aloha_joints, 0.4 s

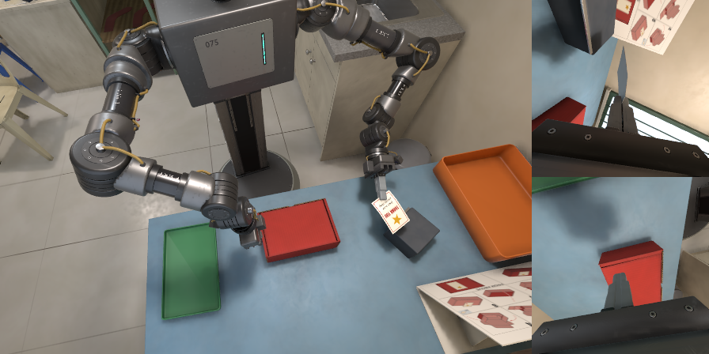R joints 96 17 -115 91 -55 8 82, 553 -95 922, 2 20 -98, -99 12 0, 0. L joints 42 63 -91 113 37 -23 -25, 567 307 935, 92 -32 -22, 25 8 96, 0. Torso joints 775. Base. Camera 810 -105 1717, -48 10 -87, 31 95 -6
[0.726, 1.092, -1.586, 1.979, 0.652, -0.405, -0.433, 0.00, 1.683, 0.299, -2.005, 1.590, -0.964, 0.134, 1.433, 0.00, 0.775, 0.000, 0.000, 0.000]

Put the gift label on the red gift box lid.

[0.717, 0.970, -1.604, 2.061, 0.654, -0.463, -0.575, 0.00, 1.683, 0.299, -2.005, 1.591, -0.963, 0.133, 1.433, 0.00, 0.775, 0.000, 0.000, 0.000]
